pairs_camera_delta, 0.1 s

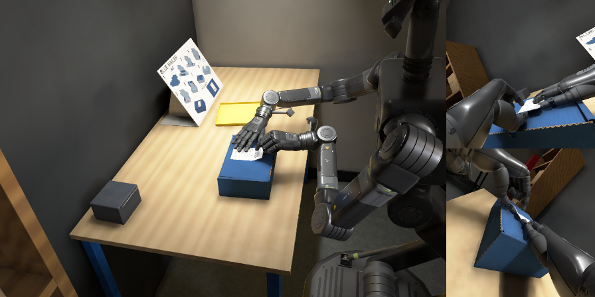R 117 15 1415, -15 96 22, -49 12 -86, 30, tips 56 104 74, 27 144 96, 4 154 101, -18 145 97, -40 123 85. L 134 5 1290, -70 50 51, 72 47 51, 5, tips 14 -32 123, 16 -61 126, 6 -43 71, -10 -41 64, -21 -39 59. Base. Camera 1649, -9 -82 -57

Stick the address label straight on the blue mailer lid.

R: position x=+3 y=+5 z=+5 rotation rx=+1.3 ry=+0.7 rz=-1.3 grip=-15 thumb thumb_x=+1 thumb_y=+0 thumb_z=+0 index index_x=-1 index_y=-3 index_z=+3 middle middle_x=+0 middle_y=-6 middle_z=+7 ring ring_x=+0 ring_y=-5 ring_z=+5 little little_x=+0 little_y=+0 little_z=-1 | L: position x=+1 y=+0 z=+1 rotation rx=+0.0 ry=+0.1 rz=+0.0 grip=+3 thumb thumb_x=+2 thumb_y=+3 thumb_z=+2 index index_x=+0 index_y=+0 index_z=+0 middle middle_x=+0 middle_y=+0 middle_z=+2 ring ring_x=+0 ring_y=+0 ring_z=+1 little little_x=+0 little_y=+0 little_z=+0 | base forward=+0 left=+0 turn_left=+0.0
